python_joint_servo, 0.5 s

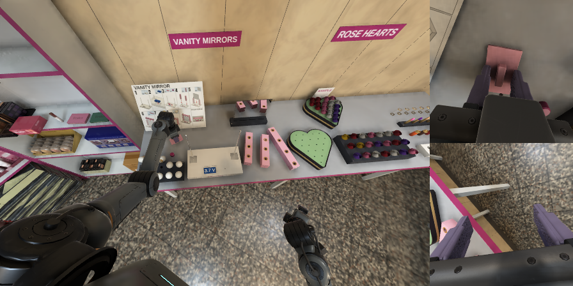R joints -6 36 -26 124 -10 -88 -37, 410 -269 120, 43 -27 -86, -89 5 -46, 94. L joints 24 13 27 61 -9 -88 -52, 517 500 21, 0 -1 -100, -52 -85 1, 34. Torso joints 580. Base. Head 29 61. Camera 217 32 836, 43 24 -87, 49 -87 0
right.servo_j([-0.111, 0.632, -0.450, 2.158, -0.167, -1.538, -0.640])
right.gripper.move(0.094)
left.servo_j([0.418, 0.226, 0.465, 1.059, -0.160, -1.535, -0.905])
left.gripper.move(0.034)
torso.move(0.580)
base.move(0.000, 0.000, 0.000)
head.move(0.513, 1.061)

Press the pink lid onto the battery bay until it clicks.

left.servo_j([0.419, 0.228, 0.461, 1.046, -0.159, -1.519, -0.904])
left.gripper.move(0.000)
